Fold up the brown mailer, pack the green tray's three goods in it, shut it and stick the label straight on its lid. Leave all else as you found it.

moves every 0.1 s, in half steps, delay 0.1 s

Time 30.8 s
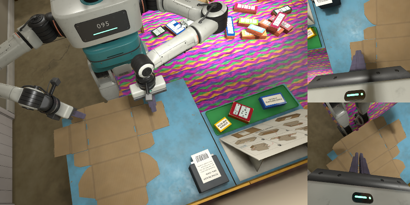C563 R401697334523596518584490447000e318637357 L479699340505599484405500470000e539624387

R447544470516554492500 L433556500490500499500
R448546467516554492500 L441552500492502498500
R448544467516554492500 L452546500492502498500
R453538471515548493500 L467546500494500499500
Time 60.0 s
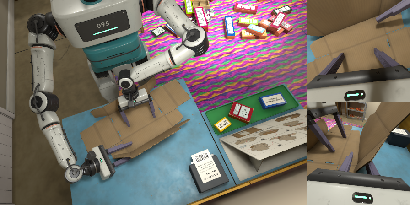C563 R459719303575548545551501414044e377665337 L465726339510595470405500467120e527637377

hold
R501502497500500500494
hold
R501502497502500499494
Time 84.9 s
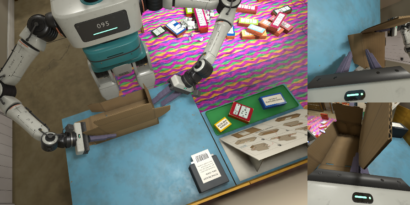C563 R437716320581553525529501404002e328661352 L486709354427564478438423482054e566643434

L476500496500498500500e498494485
L456500495502496499500
L452500492502498489500
L458502494505498478500
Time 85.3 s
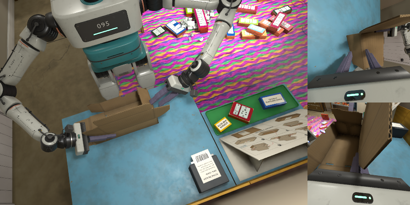C563 R436716319581552526530501405002e329662352 L482710354428566477437425480053e565641429

L462506496505496471500
L474512500505496463500
L483512504505494459500
L487514506502494458500e465440430
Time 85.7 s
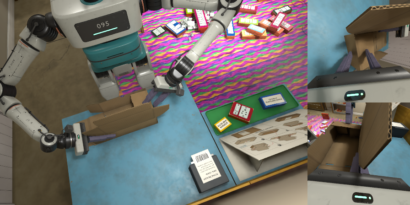C563 R436716320581553526530501405003e329661352 L476711353447582478422442476054e561631417

L491518508500494460500
L492522510499494458500
L492524510497494459500
L493524512495494458500
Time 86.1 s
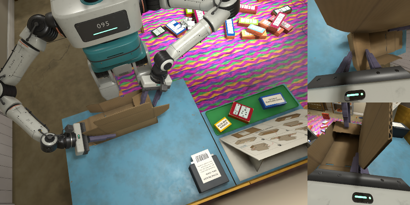C563 R436716320581553526531501405003e329661352 L474713354475593475410468472054e551621401

L500528514493496459500
L505530516490496462500
L515534519488498467500
L523532521488500474500
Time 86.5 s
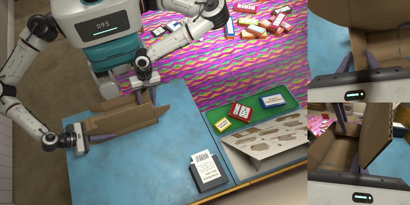C563 R437716320581553526530501405003e329661352 L474718357503595468405492470054e537619387

L520528520496500483500
hold
hold
hold
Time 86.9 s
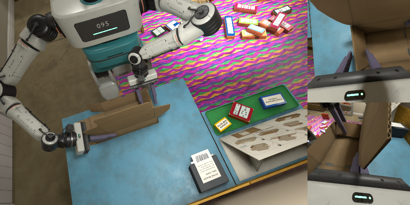C563 R437716320581553526530501405002e329661352 L476719357510592461405497470055e535620385

hold
hold
R502502499500500500500
hold
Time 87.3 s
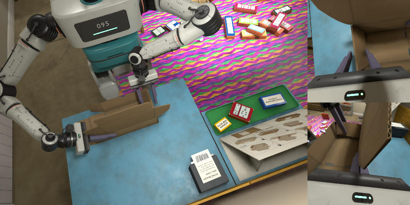C563 R437716320581553526530501405002e329661352 L476719358510592461405497469054e535620385

hold
hold
hold
R499502498500502500521 L505518511507500496494
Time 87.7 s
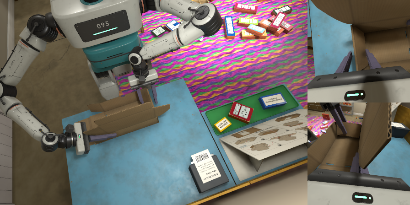C563 R437716320581553526530501405002e329662352 L477720358510592462405498470054e535620385

L505516511
hold
hold
R501498497 L505510504503502498494
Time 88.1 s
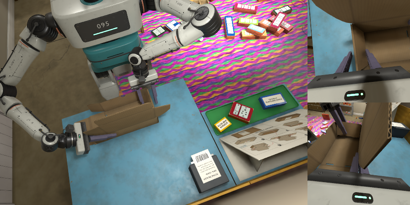C563 R437716320581553526530502405023e329662352 L477721359511593464405500469048e534621384

hold
L502504499502500499494
hold
L500504500502500499494
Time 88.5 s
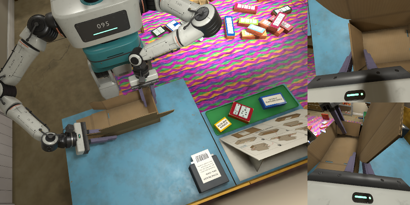C563 R437716320581553526530501404023e329661352 L477721359511593464405500470039e534621385

hold
L501504502502500499494
hold
R487494494497502499500 L501504502501500497494
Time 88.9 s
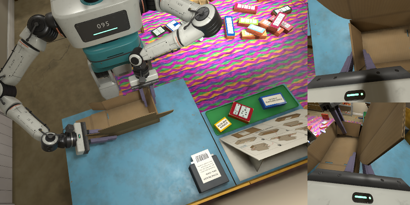C563 R437716320581553526530501404023e329661352 L477721359510593464405499470034e535621385

R465480487
R439464479500502500500
R414448474 L502504499501500497494
R410442474498498501500
